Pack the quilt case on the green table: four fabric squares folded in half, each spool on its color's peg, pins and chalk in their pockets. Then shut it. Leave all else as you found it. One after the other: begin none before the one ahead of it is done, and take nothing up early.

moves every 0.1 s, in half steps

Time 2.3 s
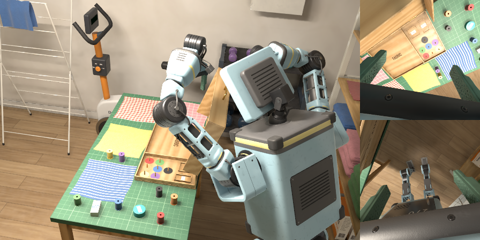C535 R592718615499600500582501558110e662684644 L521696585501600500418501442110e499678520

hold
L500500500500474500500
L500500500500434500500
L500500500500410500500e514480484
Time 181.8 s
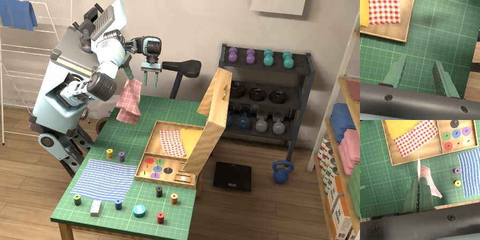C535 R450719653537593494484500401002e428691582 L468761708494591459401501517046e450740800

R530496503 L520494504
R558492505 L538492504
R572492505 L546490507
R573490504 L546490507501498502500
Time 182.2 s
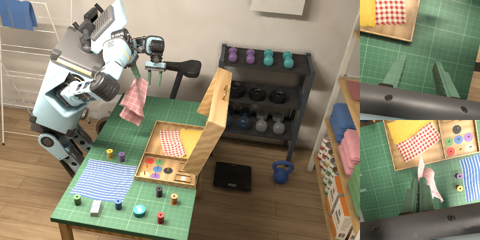C535 R460718653537593493484500401002e431692584 L475760709493591458401501517046e451739798

R571490503 L545488505
R571490503501500497500e515502517 L545488505
R573490504e516500519 L546488507
R564490504e517500521 L543490506
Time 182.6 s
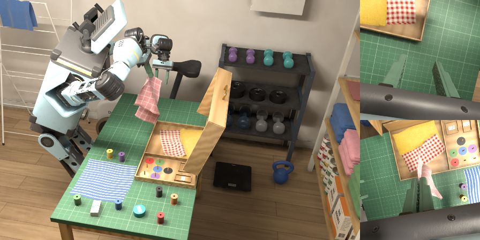C535 R476715654537593494484500401002e435693588 L485757710493591459401500516046e453737795

R539494503 L527494505
R513498500 L507500501498500501500
hold
hold
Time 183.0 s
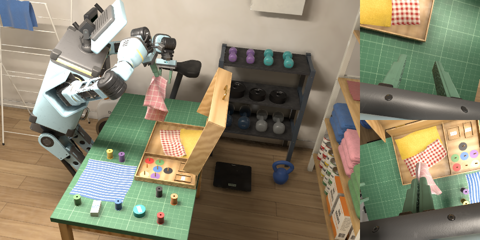C535 R481715654537593494484500401002e437693590 L488756711493590458401500516046e453737794

hold
hold
hold
B497496497
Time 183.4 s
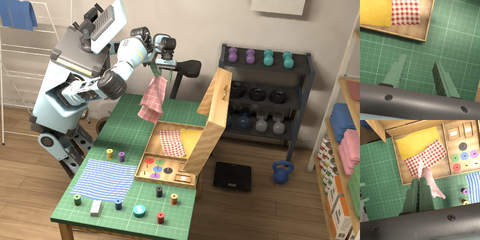C535 R481715654537593494484500401002e437693590 L488756711493590458401500516046e453737794

B492489491
B486482485
B481476481
B478472477
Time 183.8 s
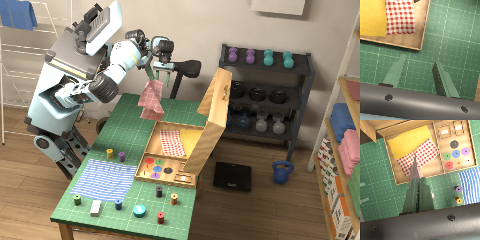C535 R476715645537593492480500402002e427693580 L484757702491590458402500519046e452737783

B476470475
B475469474
B476470475
B479473477
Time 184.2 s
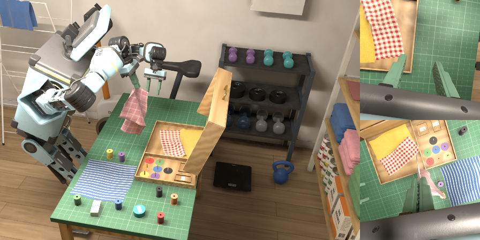C535 R461715623536593490473500404002e406693562 L473757679488590459404500527046e447737763

B483478482
B488484487
B493491493
hold
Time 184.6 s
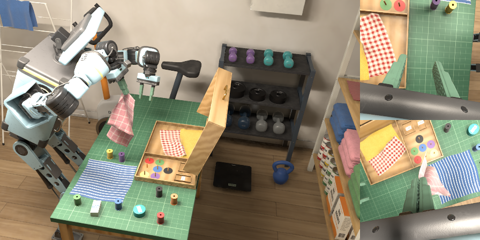C535 R449715609536593488468500405002e395693553 L464756663486591460405500532046e444737752

hold
hold
hold
hold
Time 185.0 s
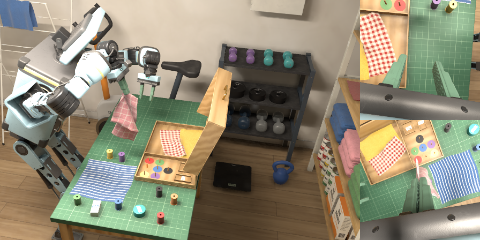C535 R450715610536593488468500405002e395693553 L465757664486590460405500532046e444737752

hold
hold
hold
hold
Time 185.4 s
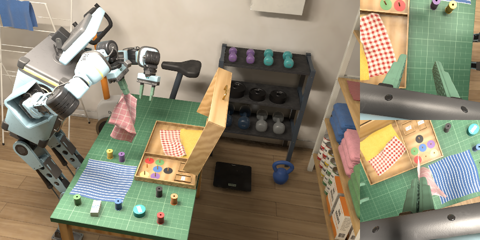C535 R449715609536593488468500405002e395693553 L465756664486590460405500532046e444737752

hold
R506500508500498500500 L490504503488492499500
R515500517500496500500 L482508504477482498500
R518500523500496500500 L480510510473478500500
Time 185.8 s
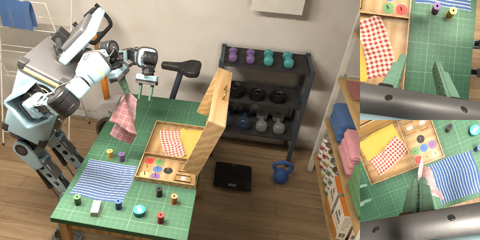C535 R451715611536593489470500405002e396693554 L463757664490587451403503525046e442740757

R518500523500496500500 L479506508471478501500
R517500521500494500500 L478508506473480500500
R516500519500494500500 L480508505473480500500
R516500519500496500500 L480506505472480498500
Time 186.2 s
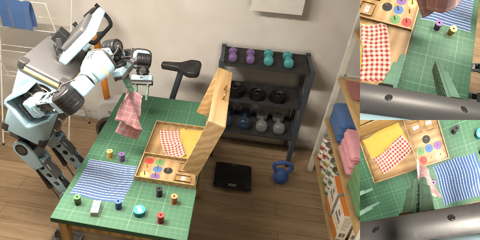C535 R455715616536593490474500404002e399693558 L458759666499575433401506508046e435748770

R516500519500496500500 L479506508472480498503
R517500521500494500500 L479506508473480500500
R517500521500494500500 L479508508473480500500
R518500518500496500500 L480508510473478500500
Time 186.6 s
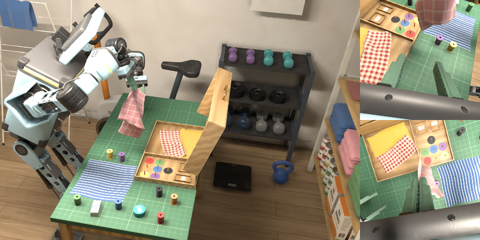C535 R458715620536593491477500403002e402693562 L454760668510561422400507493049e426754781

R516500519500496500500 L480506510473478500500
R517500521502494499500 L480504510472480498500
R517500521502494499500 L482506509472480498500
R518498518500496500500 L480506510471480501500
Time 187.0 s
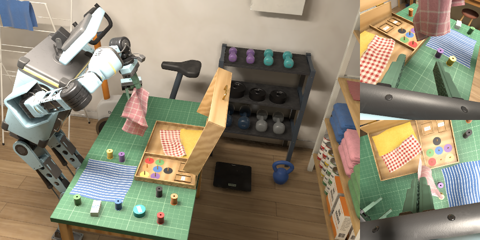C535 R462715624537593493481500402002e405693566 L450762670526542413404504474049e415759790

R516498519500496500500 L483504511473482500500
R510500511499496498500 L488504508484488499500
hold
R500500500500500500500
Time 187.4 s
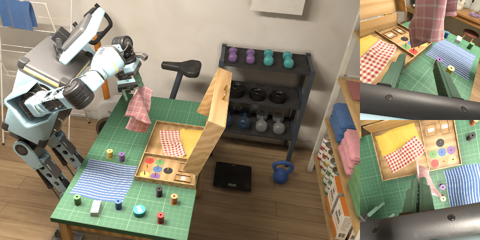C535 R464715627537593494484500401002e407693568 L447762672534531411406500465049e408763793

R500500500
hold
R500500500
hold
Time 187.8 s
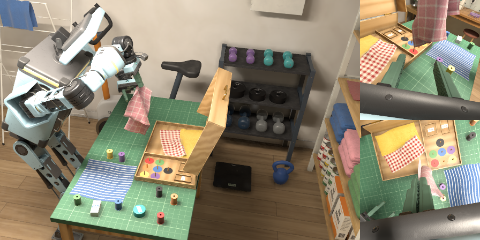C535 R464715627537593494484500401002e407693569 L447762672534531411406500465049e408763793

hold
hold
hold
hold
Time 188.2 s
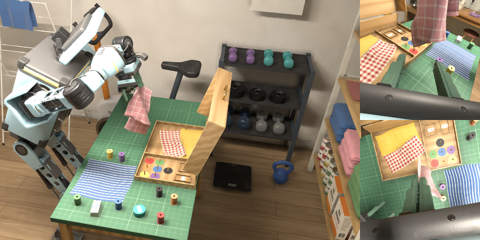C535 R464715627537593494484500401002e407693569 L447762672533531411406500465049e408763793

hold
hold
hold
hold
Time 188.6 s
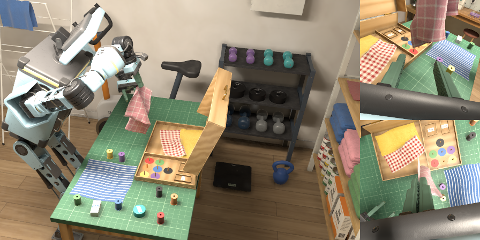C535 R464715627537593494484500401002e407693569 L447762672533531411406500465049e408763793

hold
hold
hold
hold
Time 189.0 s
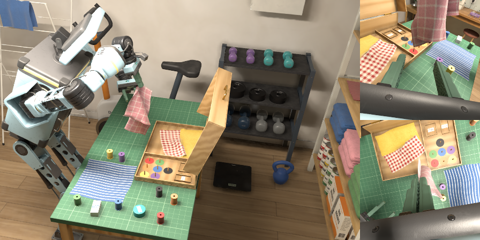C535 R464715627537593494484500401002e407693569 L447762672533531411406500465049e408763793

hold
hold
hold
L502502499500502500500
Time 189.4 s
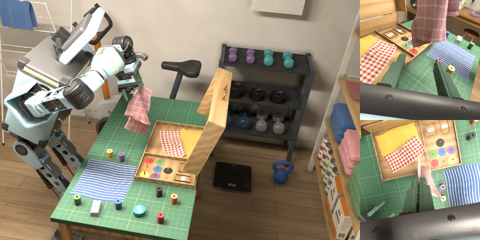C535 R464715627537593494484500401002e407693569 L447762672533531411406500465049e408763793

L514512491492508497500e503494501
L526522485485516496500e506492499
L529524486485516496500e510492497
L525522488487514495500e513494494
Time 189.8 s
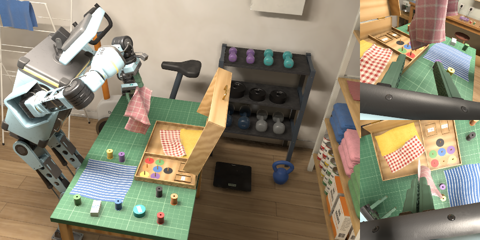C535 R464715627537593494484500401002e407693569 L452766669526522406404499473049e410762793

L523520489488512497500e511504490
L524518490488512497500e505528482
L524520490487512495500e496552473
L522518489487512495500e491562469
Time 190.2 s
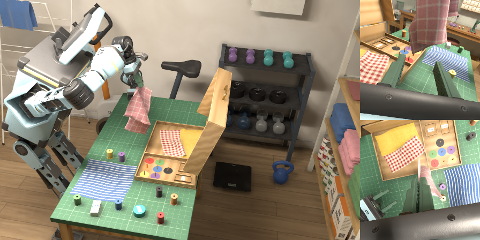C535 R464715627537593494484500401002e407693569 L457771667518513402402499482049e411768789

L513510494492508497500
hold
hold
hold
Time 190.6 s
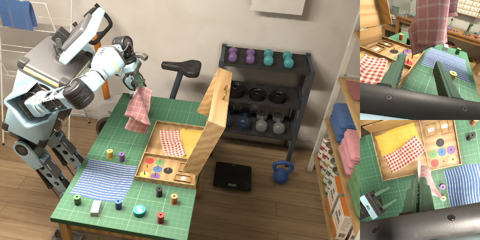C535 R464715627537593494484500401002e407693569 L459772666515509402401500485049e410773786

hold
hold
hold
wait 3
R502500499500486500500
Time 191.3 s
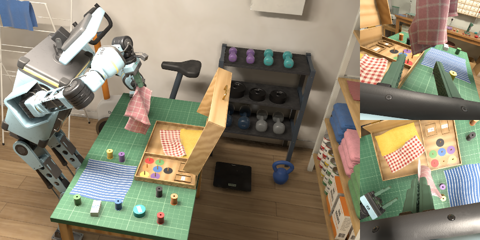C535 R464715627537593494484500401002e407693569 L459772666515509402401500485049e410773786

R503500501500474500500e497506488
R503500501500470500500
R502500499500468500500
R503500501500468500500
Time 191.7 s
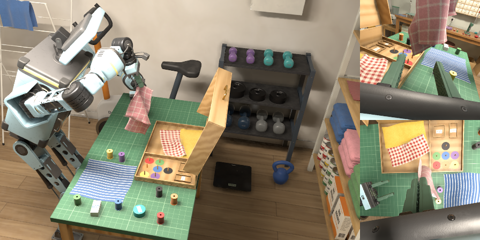C535 R465715627537593502505500400002e406695566 L459772666515509402401500485049e410773786

R503500501500470500500
R503500501500470500500
R502500499502468499500
R502498499501468497500
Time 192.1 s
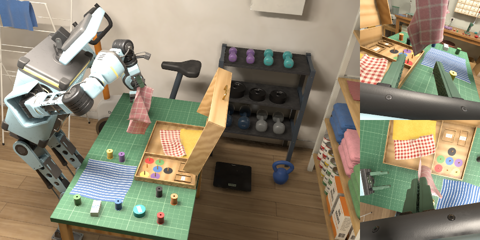C535 R465715627536593511529500404002e406698563 L459772666515509402401500485049e410773786

R503500501499470498500e499506494
R501500502500470500500
R501498502500470500500
R500500500500468500500
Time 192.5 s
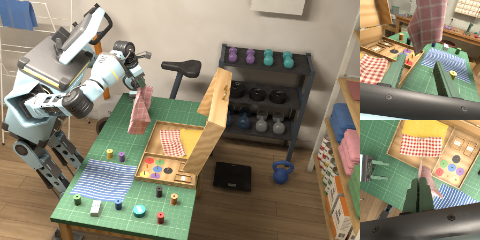C535 R466715628532593519550500414002e407700562 L459772666515509402401500485049e410773786

R502500499500468500500
R502500499500470500500
R500500500499470498500
R500500500499470498500
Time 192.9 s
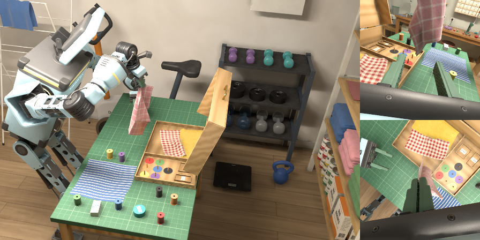C535 R466715627527593526569500428002e408703562 L459772666515509402401500485049e410773786

R502500499500470500500
R500500500500468500500e504504503
R500500500500468500500
R500500500500470500500
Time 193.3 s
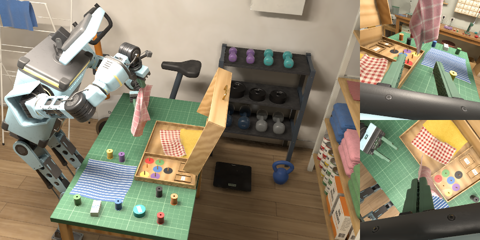C535 R466714627520593532584500446002e409704562 L459772666515509402401500485049e410773786

R502502499500470500500
R500500500500470500500
R500500500500468500500
R499500498499470498500
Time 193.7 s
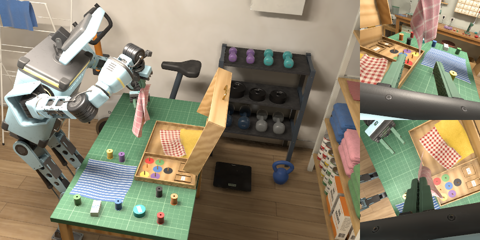C535 R466715627512593536595500468002e411706564 L459772666515509402401500485049e410773786

R499500498499470498500
R499500498500468500500
R501500497500472500500
R501500497500484500500
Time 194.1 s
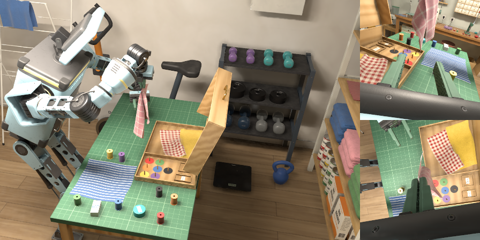C535 R466715627504593537599500490002e412707567 L459772666515509402401500485049e410773786

R500500500500494500500
hold
hold
hold
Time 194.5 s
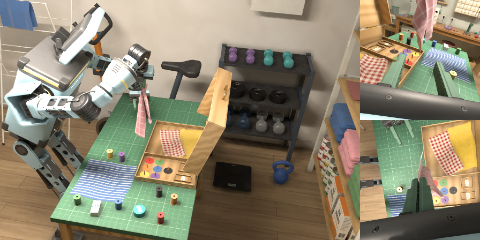C535 R466715627503593537600500492002e413707567 L459772666515509402401500485049e410773786

hold
hold
hold
hold
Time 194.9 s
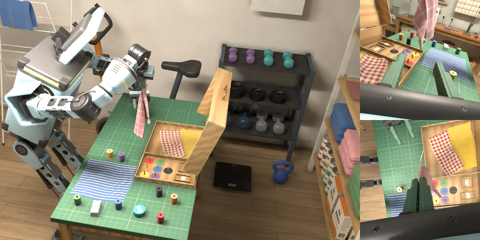C535 R466715627503593537600500492002e413707567 L459772666515509402401500485049e410773786

hold
hold
hold
hold
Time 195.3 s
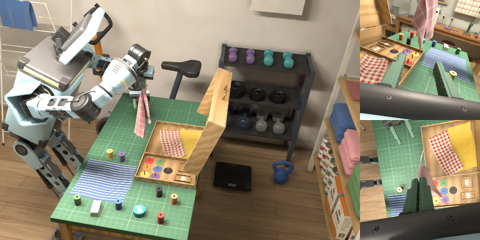C535 R466715627503593537600500492002e413707567 L459772666515509402401500485049e410773786

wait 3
L501500497500500500497
L502502481
L502504463500502500496
L500504455500504500500
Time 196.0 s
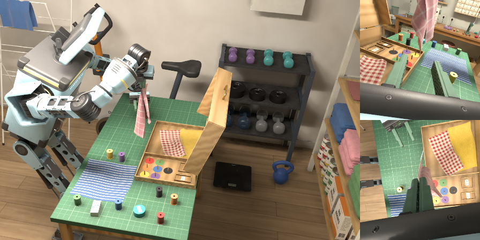C535 R466715627503593537600500492002e413707567 L459772662514509401401500486042e413773783

L502504454500504500496
L503504456
L503506456500502500496
L501504457
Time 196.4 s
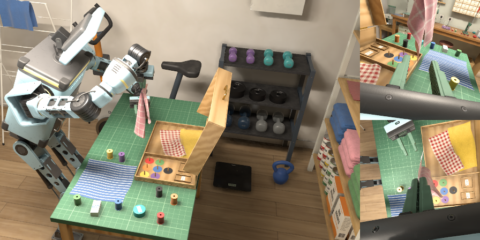C535 R466715627503593537600500492002e413707567 L459773652512509401401500488034e419775776

L504504458500502500496
L503504456500504500500
L502506459
L499504476
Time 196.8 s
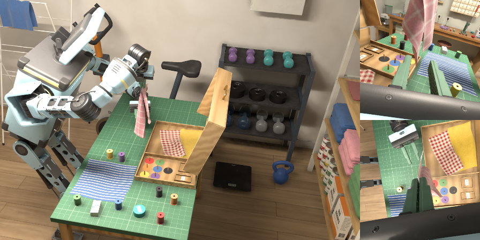C535 R466715627503593537600500492002e413707567 L460774643510509401400500490030e423776768

hold
hold
L501500502
hold
hold
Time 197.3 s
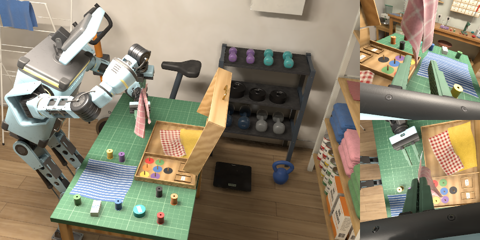C535 R466715627503593537600500492002e413707567 L460774642510509401400500490030e424776767

hold
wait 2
L494496492
L487494482
L483492479
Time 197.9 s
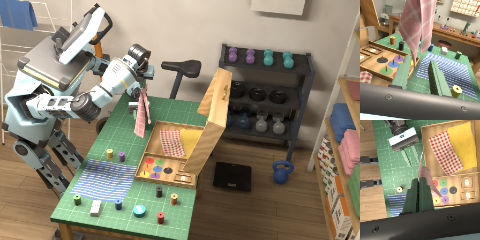C535 R466715627503593537600500492002e413707567 L459774640510509401400500490030e425775766

L486492480e520476495
L492496479e520480490
Re496494497 L498500479e514490484
L502502477
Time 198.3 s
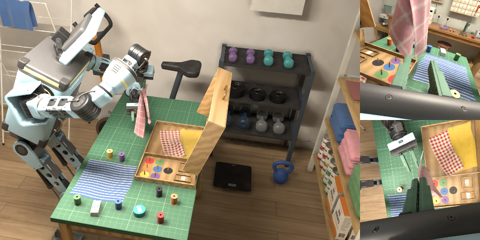C535 R466715627503593537600500492002e412707567 L457773636510509401400500490030e429771764

L502502477
L502504477
L503502479
L503502488
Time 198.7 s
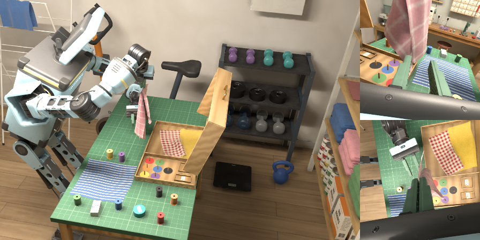C535 R466715627503593537600500492002e412706567 L457773630510509401400500490030e431771759

hold
hold
hold
hold
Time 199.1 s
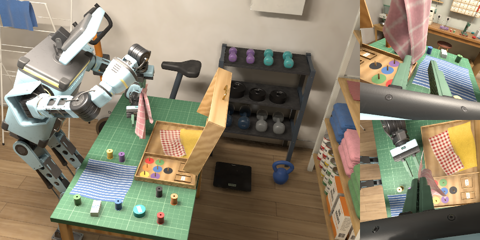C535 R466715627503593537600500492002e412706567 L457773630510509401400500490030e431771759

hold
hold
hold
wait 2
L504500500
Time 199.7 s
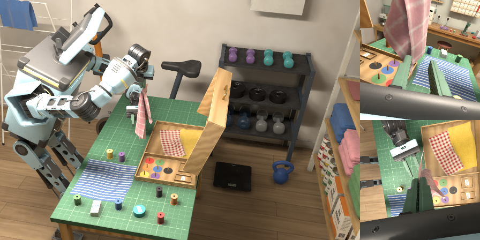C535 R466715627503593537600500492002e412706567 L457773630510509401400500490030e431771759

L508500498500500500503
L508500498500500500503
L508500498
L506500499
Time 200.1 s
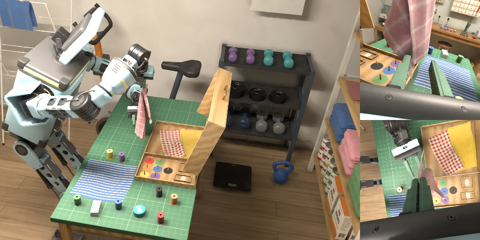C535 R466715627503593537600500492002e412706567 L459773630510509401400500490033e431772758

hold
hold
hold
hold
hold
